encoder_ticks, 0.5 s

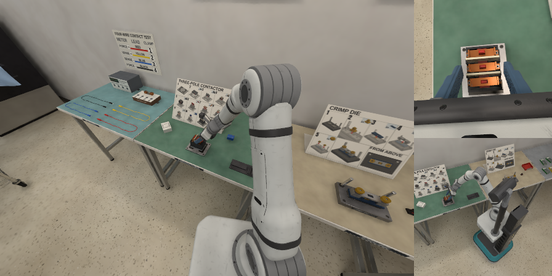R joints -19 31 112 68 31 67, 562 291 94, 18 57 -80, 96 -29 0, 63. Torso joints 504. Base. Head 9 46. Camera 3 162 687, 69 10 -72, 15 -99 0
1826,2402,3325,2825,2403,2816,63,504,0,0,2048,2146,2573

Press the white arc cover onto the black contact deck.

1806,2374,3321,2881,2380,2805,63,504,0,0,2048,2145,2573
